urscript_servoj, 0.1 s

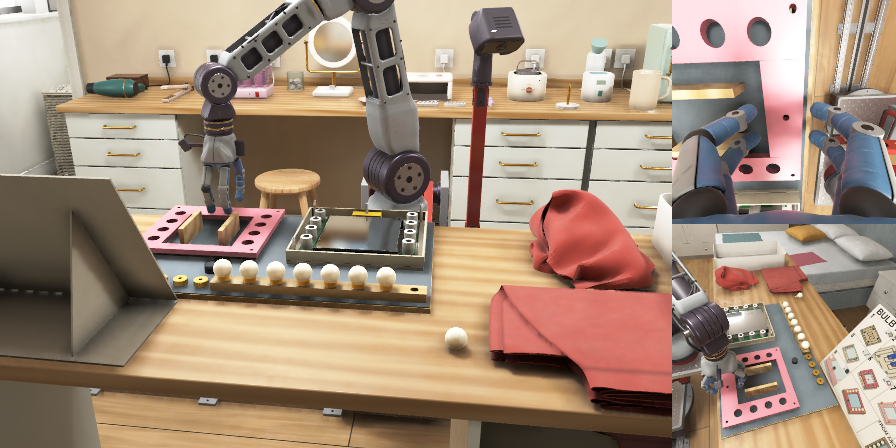R joints 58 5 118 0 57 123, 541 -351 855, 0 0 -100, -100 2 0, 59, tips 18 -38 146, 18 37 146, -18 38 146, -18 -38 146. Torso joints 180. Base. Camera 1786 86 1314, -92 -15 -37, -15 99 -2
servoj([1.0046, 0.0917, 2.0585, -0.0020, 0.9892, 2.1543])
rq_move(136)
set_thumb([0.018, -0.038, 0.146])
set_index([0.018, 0.037, 0.146])
set_middle([-0.018, 0.038, 0.146])
set_ring([-0.018, -0.038, 0.146])
set_torso([0.180])
set_base([0.000, 0.000, 0.0000])

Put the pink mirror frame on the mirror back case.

servoj([1.0045, 0.0973, 2.0666, -0.0020, 0.9748, 2.1538])
rq_move(135)
